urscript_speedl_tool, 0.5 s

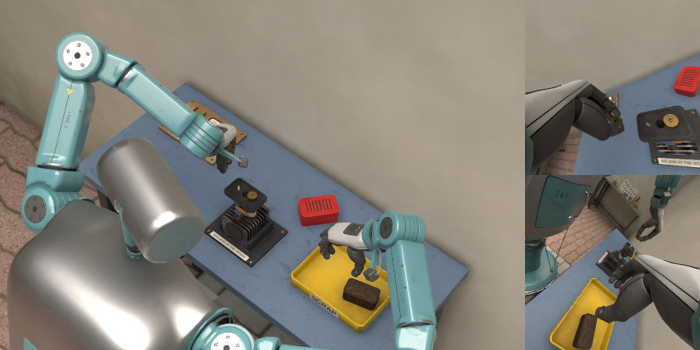R 177 1498 975, 0 100 0, -75 -1 66, 53, tips 15 13 125, 21 81 125, 4 80 126. L -66 1479 1219, 0 100 0, -23 0 -97, 12, tips 14 -31 124, 21 -57 125, 3 -59 126. Base. Camera 1680, 1 78 63, 100 -1 0

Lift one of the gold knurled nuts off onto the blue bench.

speedl(in_tool([0.000, 0.000, 0.000, 0.00, 0.00, 0.00]), a=5) # right
rq_move(114) # right
set_thumb([0.000, 0.000, 0.000]) # right
set_index([0.000, 0.000, 0.000]) # right
set_middle([0.000, 0.000, 0.000]) # right
speedl(in_tool([-0.070, -0.033, 0.086, 0.00, 0.00, 1.94]), a=5) # left
rq_move(255) # left
set_thumb([0.000, 0.000, 0.000]) # left
set_index([0.000, 0.000, 0.000]) # left
set_middle([0.000, 0.000, 0.000]) # left
set_base([0.000, 0.000, 0.000])
